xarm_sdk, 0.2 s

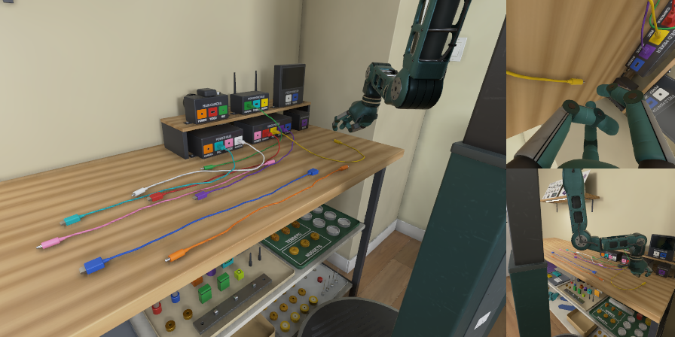R 451 -144 64, 70 8 -71, 70 7 71, 30, tips 0 30 107, 17 10 153, -17 10 153. Base. Camera -311 623 370, 81 -41 -42, -45 -89 1
arm.set_servo_cartesian([451.3, -143.6, 63.9, 135.0, -0.3, 96.3])
arm.set_gripper_position(172)
arm.move_thumb(0.0, 29.6, 106.8)
arm.move_index(17.3, 10.0, 152.6)
arm.move_middle(-17.4, 10.1, 152.5)
base.move(0.0, 0.0, 0.0)

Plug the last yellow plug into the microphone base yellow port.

arm.set_servo_cartesian([441.7, -154.5, 41.8, 135.1, 0.0, 95.7])
arm.set_gripper_position(173)
arm.move_thumb(0.0, 29.6, 106.0)
arm.move_index(17.1, 10.0, 152.1)
arm.move_middle(-17.5, 9.8, 152.6)
base.move(0.1, 0.0, 0.0)
